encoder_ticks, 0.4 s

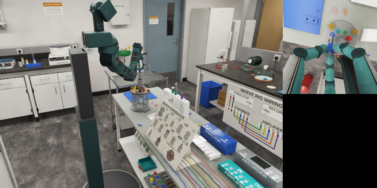R joints -44 49 100 16 -103 161, 453 398 389, 14 9 -99, -31 -94 -13, 13, tips 0 -14 152, 13 8 152, -12 7 152. Torso joints 761. Base. Camera -226 -1268 875, 35 85 -38, 92 -39 -2
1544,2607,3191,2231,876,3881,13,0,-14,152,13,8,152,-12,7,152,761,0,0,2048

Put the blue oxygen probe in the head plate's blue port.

1541,2584,3196,2223,897,3871,0,0,6,140,-13,-9,133,13,-7,134,761,0,0,2048
